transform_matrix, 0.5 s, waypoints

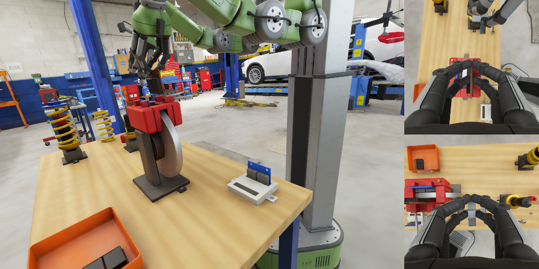R 615 137 349, 34 24 -91, 58 -82 0, 0, tips 19 -7 146, 18 6 146, -18 14 146, -18 -14 146. L 543 262 359, 31 -43 -85, -81 -58 0, 0, tips 18 7 146, 18 -6 146, -18 -8 147, -18 8 147. Base. Camera 430 839 331, -2 -95 -32, -99 6 -11
right matrix: 0.742 0.575 0.344 0.615 0.521 -0.818 0.243 0.137 0.421 -0.001 -0.907 0.349; gripper: 0.000; thumb: 0.019 -0.007 0.146; index: 0.018 0.006 0.146; middle: -0.018 0.014 0.146; ring: -0.018 -0.014 0.146
left matrix: 0.495 -0.812 0.309 0.543 -0.689 -0.584 -0.429 0.262 0.529 -0.001 -0.849 0.359; gripper: 0.000; thumb: 0.018 0.007 0.146; index: 0.018 -0.006 0.146; middle: -0.018 -0.008 0.147; ring: -0.018 0.008 0.147
base: 0.000 0.000 0.000

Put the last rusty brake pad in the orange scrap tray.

right thumb: 0.019 -0.005 0.146; index: 0.018 0.002 0.145; middle: -0.018 0.010 0.145; ring: -0.018 -0.010 0.145
left matrix: 0.548 -0.764 0.340 0.544 -0.648 -0.645 -0.405 0.287 0.529 0.002 -0.849 0.360; thumb: 0.018 0.005 0.145; index: 0.018 -0.002 0.144; middle: -0.018 -0.004 0.145; ring: -0.018 0.003 0.145
